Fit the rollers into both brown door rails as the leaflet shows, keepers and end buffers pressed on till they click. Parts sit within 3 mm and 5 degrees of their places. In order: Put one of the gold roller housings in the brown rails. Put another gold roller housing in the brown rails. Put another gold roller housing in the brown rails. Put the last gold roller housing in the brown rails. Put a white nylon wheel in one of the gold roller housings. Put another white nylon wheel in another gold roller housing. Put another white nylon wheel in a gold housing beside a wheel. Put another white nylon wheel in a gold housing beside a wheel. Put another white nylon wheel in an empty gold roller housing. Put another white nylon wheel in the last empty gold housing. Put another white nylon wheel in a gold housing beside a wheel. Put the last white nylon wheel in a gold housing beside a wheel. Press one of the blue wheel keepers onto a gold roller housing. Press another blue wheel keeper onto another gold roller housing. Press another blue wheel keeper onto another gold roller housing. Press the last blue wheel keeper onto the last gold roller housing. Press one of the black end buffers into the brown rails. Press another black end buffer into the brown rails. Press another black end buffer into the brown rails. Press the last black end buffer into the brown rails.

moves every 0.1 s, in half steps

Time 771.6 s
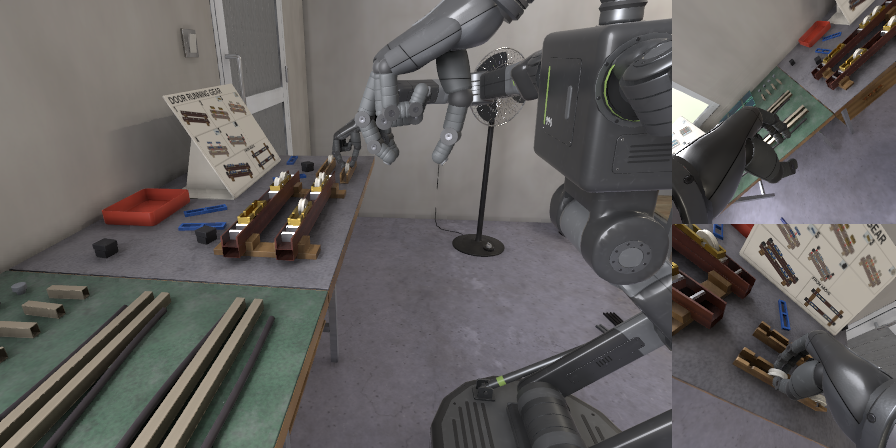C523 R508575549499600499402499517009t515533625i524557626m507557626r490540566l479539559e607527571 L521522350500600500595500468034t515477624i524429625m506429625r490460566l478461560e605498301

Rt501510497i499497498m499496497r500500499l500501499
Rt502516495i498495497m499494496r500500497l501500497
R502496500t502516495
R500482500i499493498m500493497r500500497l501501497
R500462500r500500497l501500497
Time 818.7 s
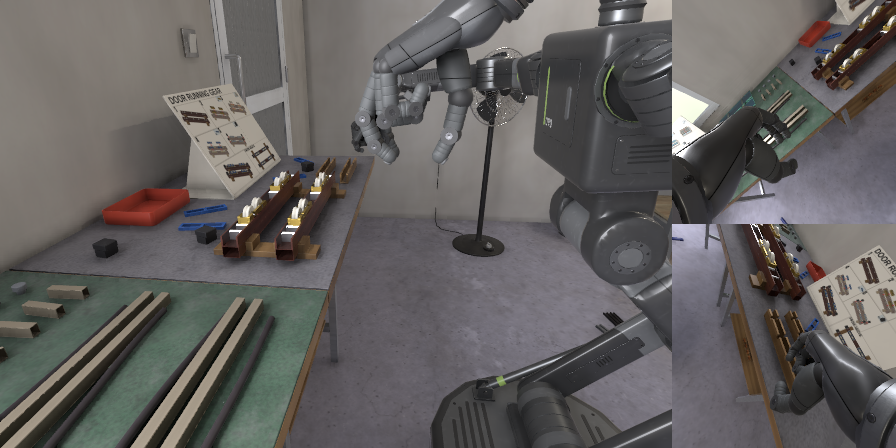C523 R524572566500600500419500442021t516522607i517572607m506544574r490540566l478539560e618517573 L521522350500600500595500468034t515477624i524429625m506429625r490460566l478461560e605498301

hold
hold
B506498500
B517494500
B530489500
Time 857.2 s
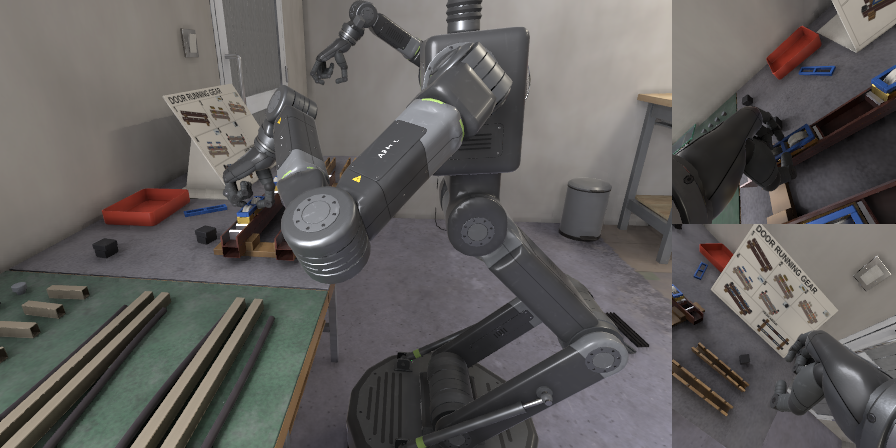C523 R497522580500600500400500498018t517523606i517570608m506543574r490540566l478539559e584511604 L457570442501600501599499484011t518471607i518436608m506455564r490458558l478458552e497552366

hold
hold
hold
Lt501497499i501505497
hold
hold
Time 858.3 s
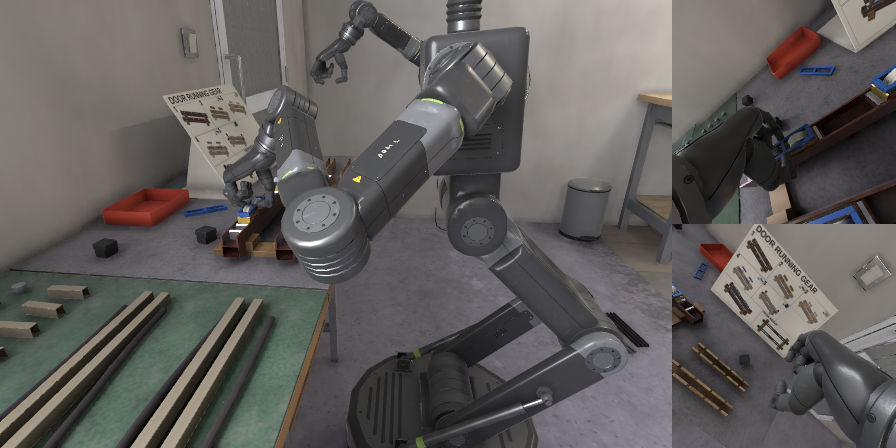C523 R497522580500600500400500498018t517523606i517570608m506543574r490540566l478539559e584511604 L457571442500600501599500484011t518472607i518436608m506455564r490458558l478458552e497552366

Lt500502500i500499500
Lt500502500i500498500
Lt500503500i500498500
L498500498t499504500i499494500m500500502r500500501l500501501
Li499495499m500501505r500501504l500502504
Lt499502499m500500506l500501503
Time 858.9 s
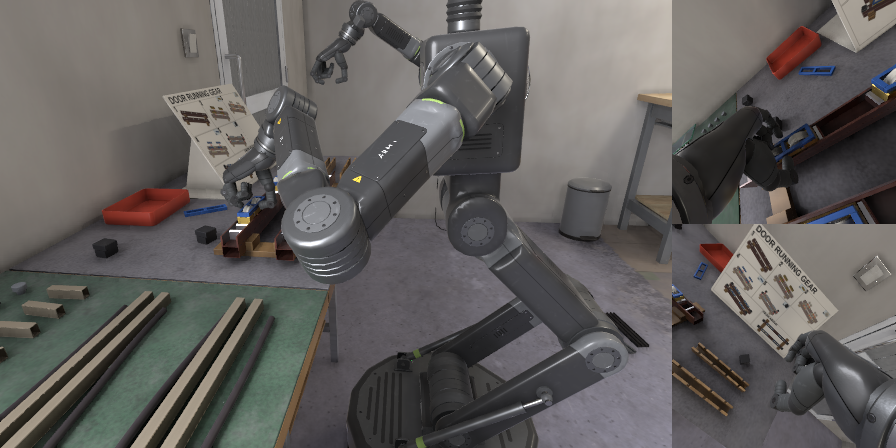C523 R497522580500600500400500498018t517523606i517570608m506543574r490540566l478539559e584511604 L456571442500600501599500484020t517477607i517429608m506456567r490459560l478460554e497552366

L500500498m500500506l500500503
L500496498t500500499m500501505r500500502l500500503
L500482498m500501504r500500502l500500502
L498464502500502500500t500501500i500499500r500500502e481480507
L491448521500510500500r500500502l501500501
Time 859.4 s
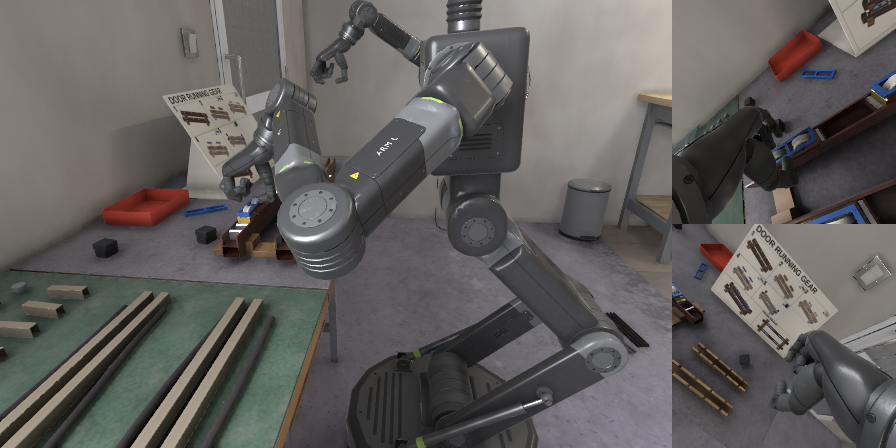C523 R497522580500600500400500498018t517523606i517570608m506543574r490540566l478539559e584511604 L456566443500600501599500483020t517478606i517428607m506457574r490459563l478460557e496551367

L484442542500522500500r500500502
L476450559500532500500r500500502
L471466567500538500500l500501501
L462486568500540500500
L455500562502540500500
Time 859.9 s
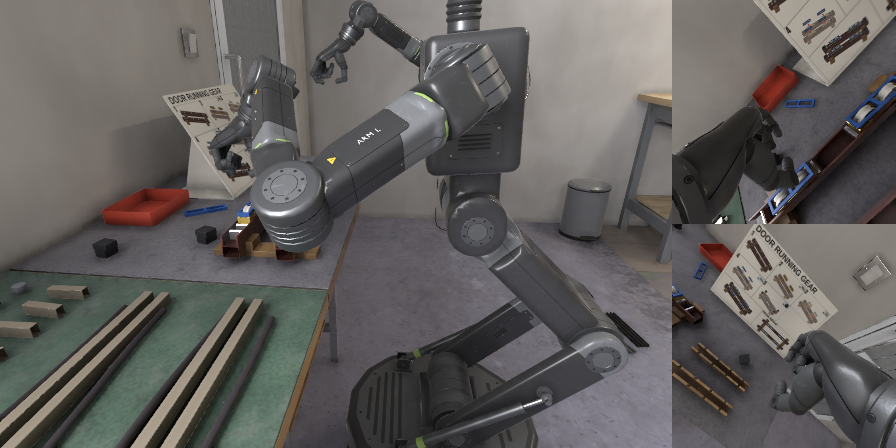C523 R497522580500600500400500498018t517523606i517570608m506543574r490540566l478539559e584511604 L450558456501600500591499459021t517478606i517428607m506457574r490459566l478461559e486546377

L448514555502540502500l500500501
L443526551502540502500
L439534548502540502500
L437538546502540500500
L435542546502540500500
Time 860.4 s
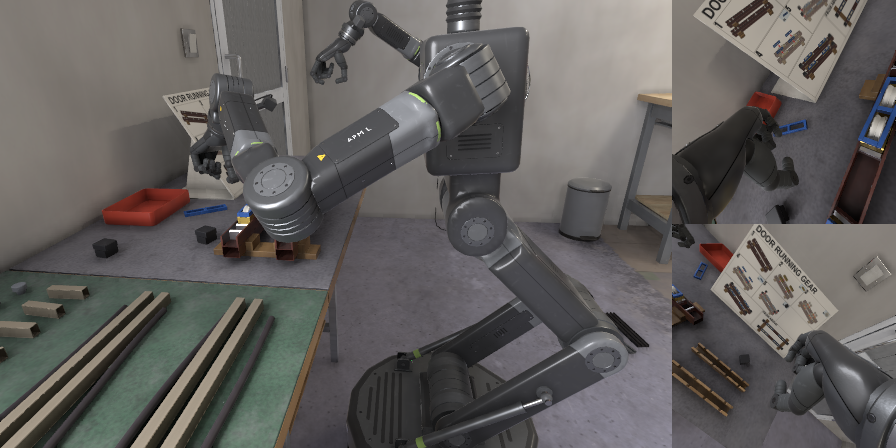C523 R497522580500600500400500498018t517523606i517570608m506543574r490540566l478539559e584511604 L435565471501600500570499428021t517478606i517428607m506457574r490459566l478461560e482547386

L433544545502538502500
L433546543502538502500
L438546542500538502500
L451544532500530502500
L467542522502520502500
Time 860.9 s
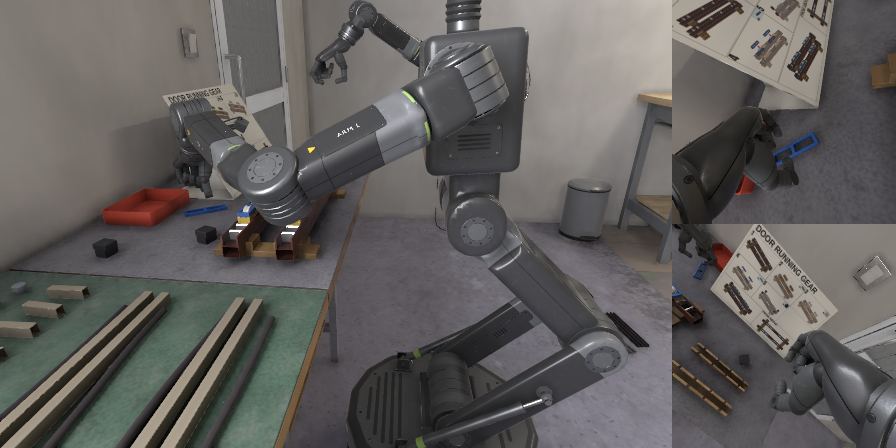C523 R496522580501600500400501498018t517523606i517570608m506543574r490540566l478539559e584511604 L420576481501600500546499411021t517478606i517428607m506457574r490459566l478461560e478546400

L483534508502510502500
L494524501
L500512498
hold
hold
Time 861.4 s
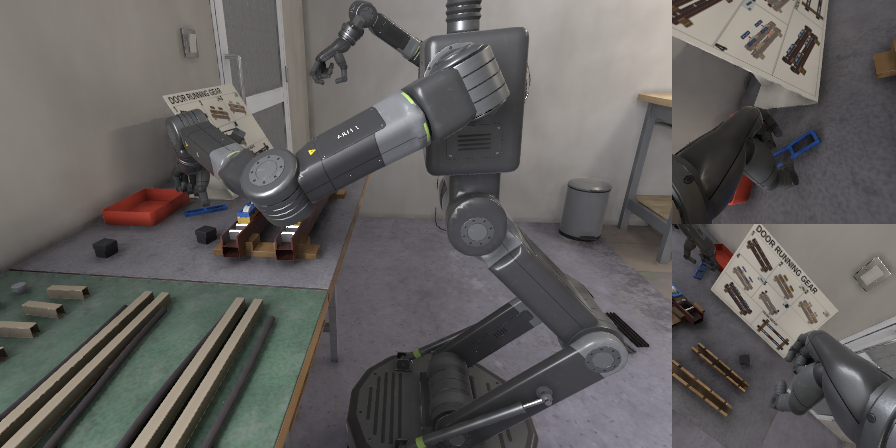C523 R496522580501600500400501498018t517523606i517570608m506543574r490540566l478539559e584511604 L419580482500600500543500410021t517478606i517428607m506457574r490459566l478461560e478547403

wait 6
L503498496
hold
hold
L502496498
hold
hold
L500508498
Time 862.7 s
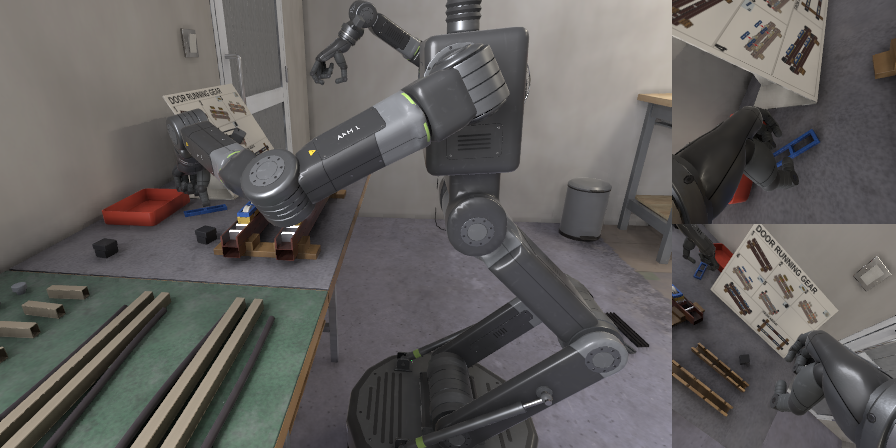C523 R496522580501600500400501498018t517523606i517570608m506543574r490540566l478539559e584511604 L419580481500600500543500410021t517478606i517428607m506457574r490459566l478461560e478547402

L500520498
L502528500
L502526500
L500520498
L500516498
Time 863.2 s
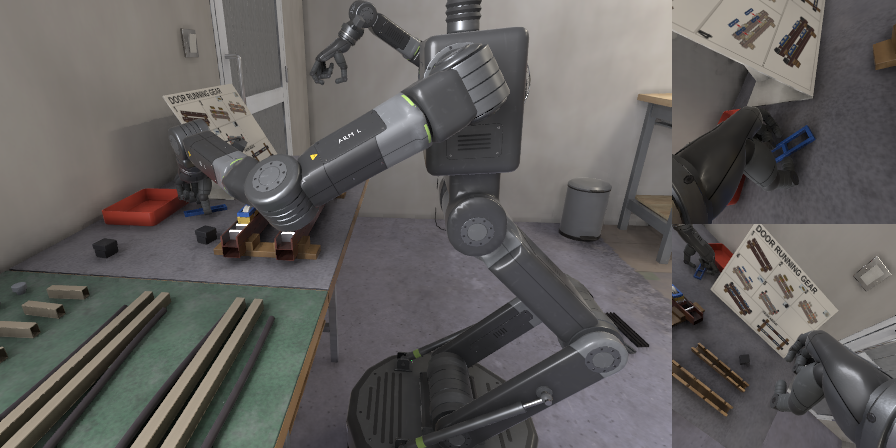C523 R496522580501600500400501498018t517523606i517570608m506543574r490540566l478539559e584511604 L419586482500600500543500410021t517478606i517428607m506457574r490459566l478461560e479550403

hold
L502502498
Lt500497500i500502501
Lt500495500i500504501
hold
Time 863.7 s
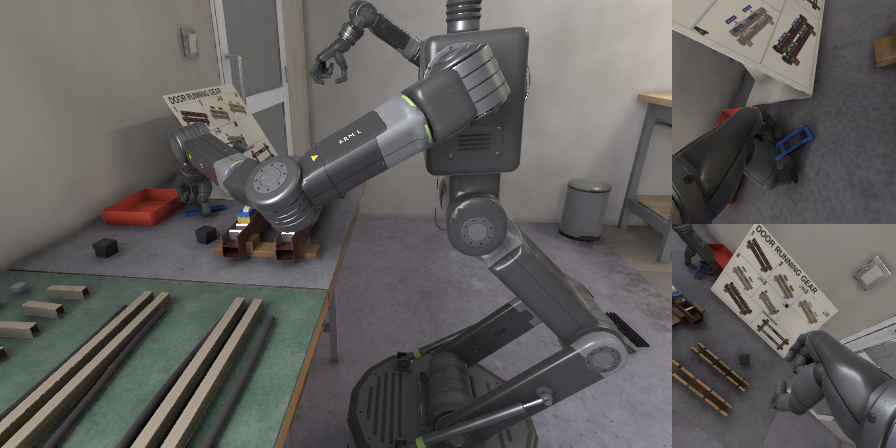C523 R496522580500600500400500498018t517523606i517570608m506543574r490540566l478539559e584511604 L419587482500600501543501410017t517475606i517431607m506457574r490459566l478461560e480550403

Li500504500
Lt500498500i500505500
hold
Lt500498501i500504501
Lt500497501i500504501
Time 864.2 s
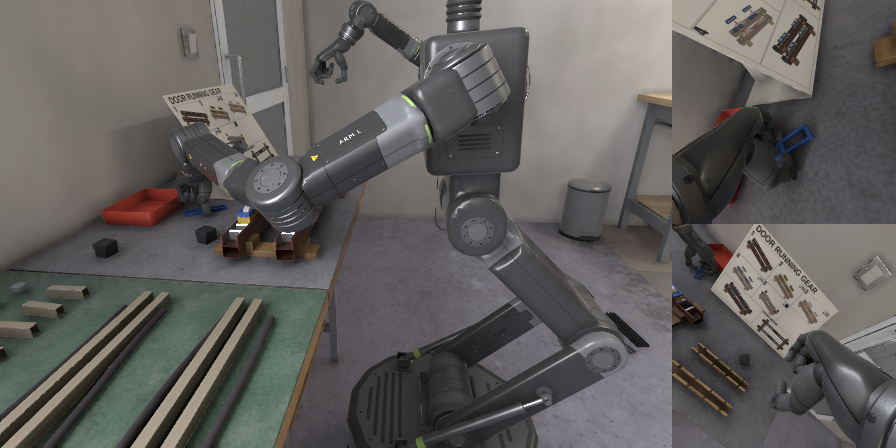C523 R497522580501600500400500498018t517523606i517570608m506543574r490540566l478539559e584511604 L419587482500600501543501410012t517473606i518435607m506457574r490459566l478461560e480550403

Lt500500499i500501500
Lt500498498i500503498m500500497r500500497l501500497
hold
L501496496t501496499i501504499m500500497
L501492496m500500497r500500497l501500498
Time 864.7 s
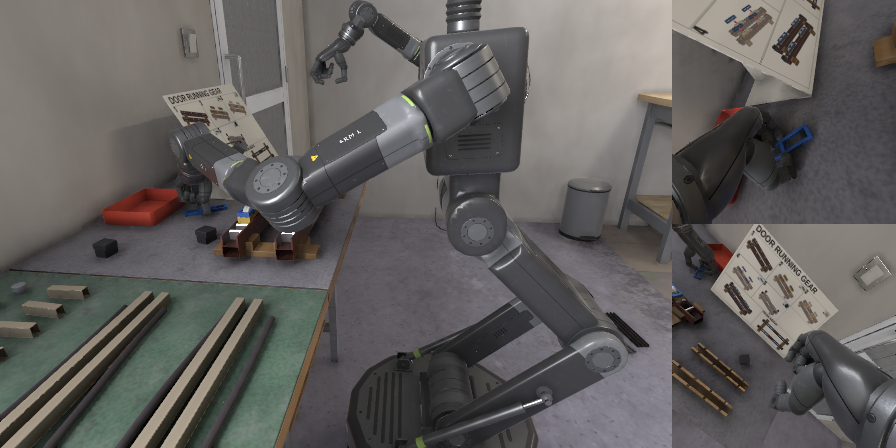C523 R496522580501600500400501498018t517523606i517570608m506543574r490540566l478539559e584511604 L419587481500600500543500410010t517471606i518436607m506457571r490459563l479461557e480550403

L500488498m500500497l500500498
L502484498m500500497r500500497l500500498
L508474499500498500500m500500497r500500497l500500498
L518462498500494500500
L542452500500484500500m500499497r499499498l500499498
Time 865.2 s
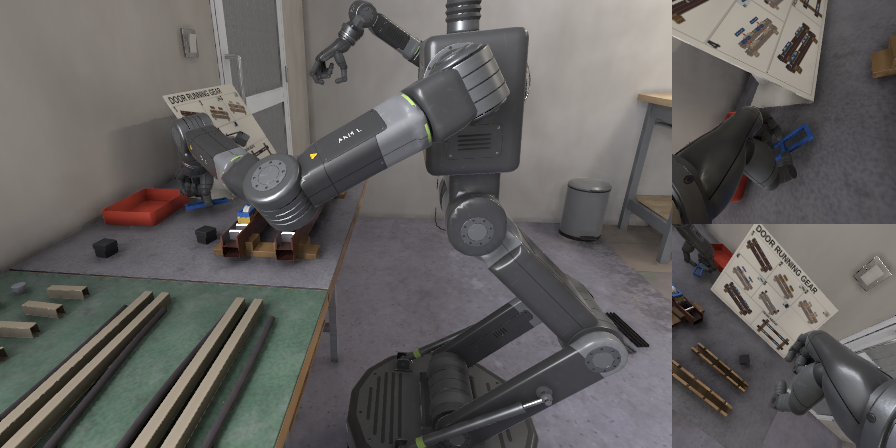C523 R496522580501600500400501498018t517523606i517570608m506543574r490540566l478539559e584511604 L421581482500600500546500411010t518471606i518436608m506456566r490460559l479461554e479549402

L569444499500474500500e505496462
L587442498500466500500
L597440499500464498500
L599442499500462498500
L599442499500462498500
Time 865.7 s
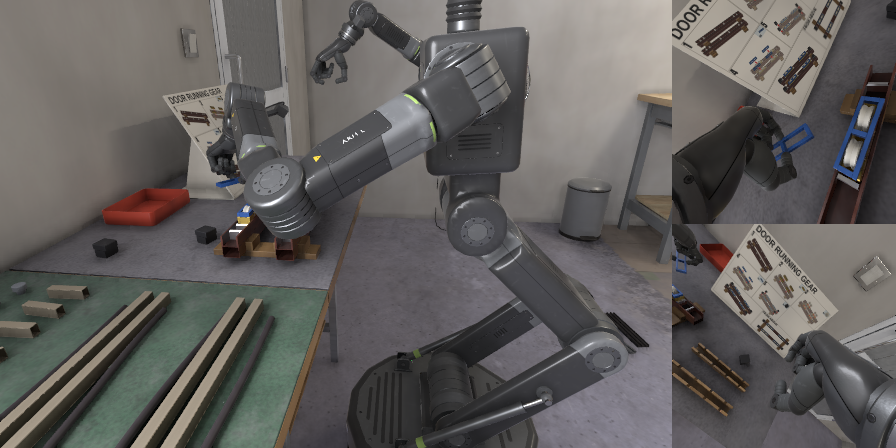C523 R497522580501600500400501498018t517523606i517570608m506543574r490540566l478539559e584511604 L443567482500600500569501428011t518471606i518436608m506456564r490459558l478460553e481549394

L597442499500462498500
L599444501500462498500
L600452504498462498500
L602464506498460498500e477468551
L602482510498460498500e471448551
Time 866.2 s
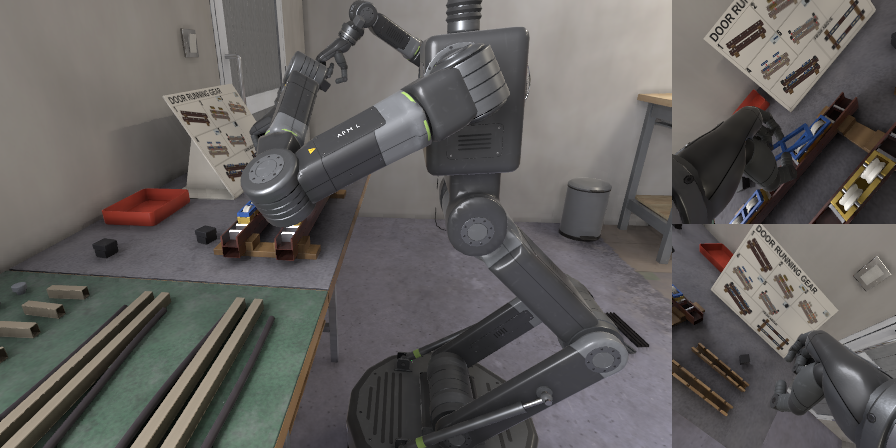C523 R497522580501600500400501498018t517523606i517570608m506543574r490540566l478539559e584511604 L465557483500600501587500451011t518471606i518436608m506456564r490459558l478460553e478547402

L599500514498462500500e470438556
L601516518498462498500e468424568
L590524518498464498500e470404573
L569530511498472500500e479414564
L546532506498480500500e492446547
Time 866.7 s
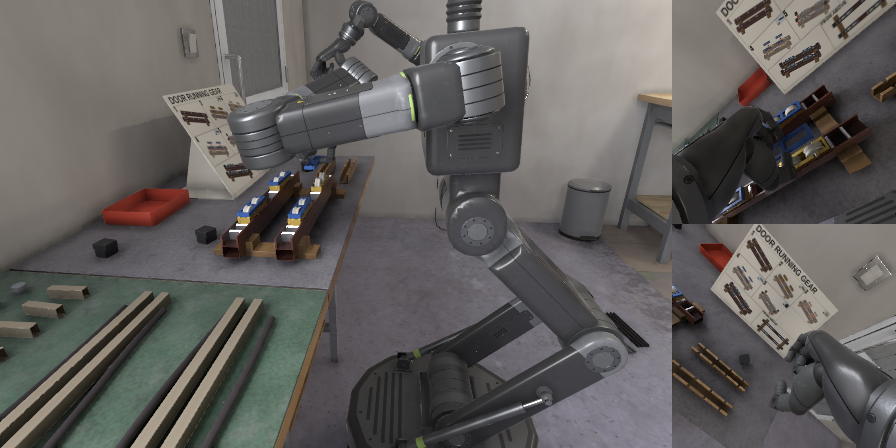C523 R497522580500600500400500498018t517523606i517570608m506543574r490540566l478539559e584511604 L488561487499600501598501481011t518471606i518436608m506456564r490459558l478460553e471528416

L524530501e497474524
L510522501e498486512
L502512498e499492504
hold
hold
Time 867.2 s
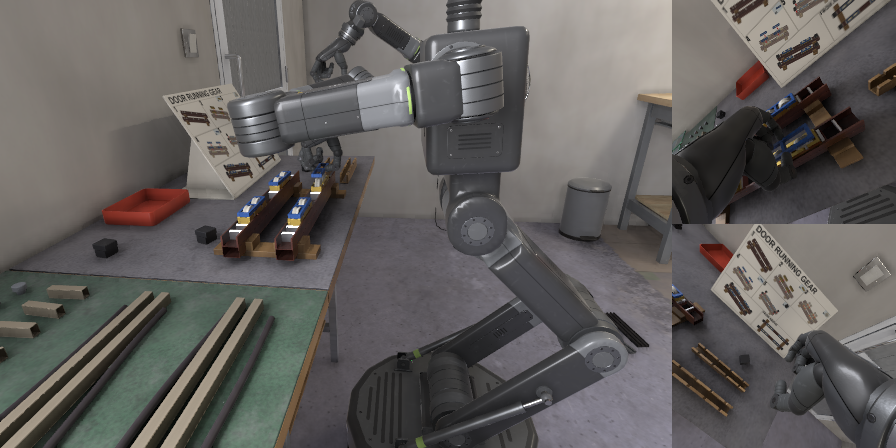C523 R497522580500600500400500498018t517523606i517570608m506543574r490540566l478539559e584511604 L490565488500600500599500484011t518471606i518436608m506456564r490459558l478460553e471525418

hold
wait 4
L498502498498500500500e498492502
L496504499498502498500e498484502
L496506499e498480500
L498508498e498482500
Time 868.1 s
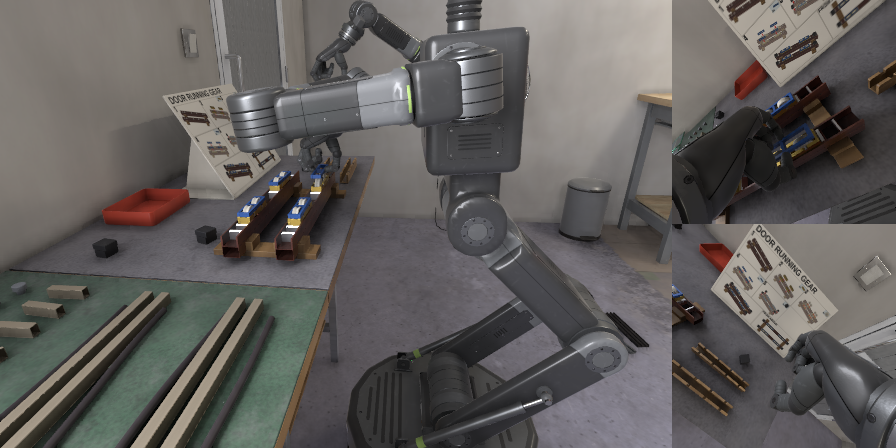C523 R497522580500600500400500498018t517523606i517570608m506543574r490540566l478539559e584511604 L490566488501600499599499483011t518471606i518436608m506456564r490459558l478460553e470522418

L498510498e500486502
L500514498e499486504
L500514498e499484504
L500514498e499486504
L500514498e499488504
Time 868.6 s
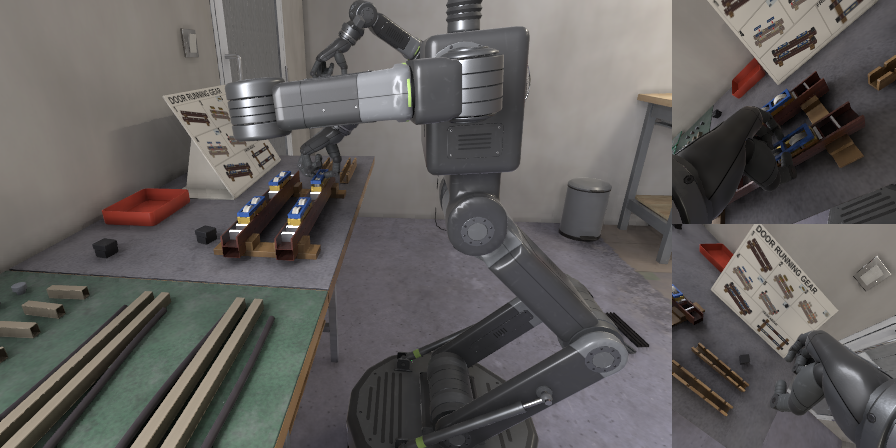C523 R497522580500600500400500498018t517523606i517570608m506543574r490540566l478539559e584511604 L490570488501600499599499483011t518471606i518436608m506456564r490459558l478460553e470519418

L500512498500500500500e499484506
L500508498e499480508
L500508498t499498499r500499499l500499499e499482506
hold
hold
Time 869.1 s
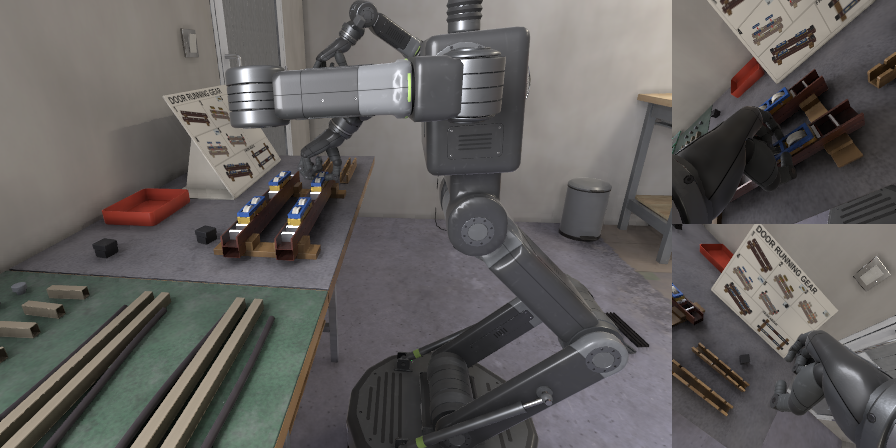C523 R497522580500600500400500498018t517523606i517570608m506543574r490540566l478539559e584511604 L490571488500600499599500483011t518471606i518435607m506456564r490458557l478459552e470514419

L498502498
L498496498
L498492498
L498488498
L500490498
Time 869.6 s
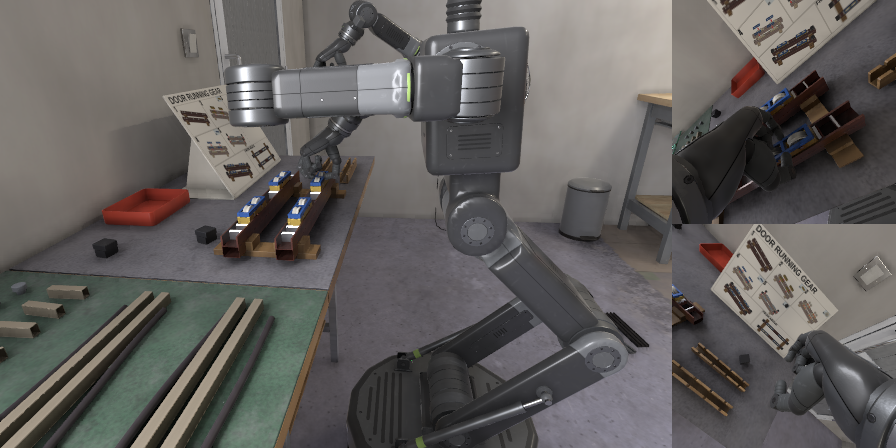C523 R497522580501600500400501498018t517523606i517570608m506543574r490540566l478539559e584511604 L489570488501600499599499483011t517471606i518436608m506456564r490458557l478459552e470514419

hold
hold
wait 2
Rt500499501i500501502m500500501
Rt501494509i500508511m499501512
Rt502482517i501521517m498515535
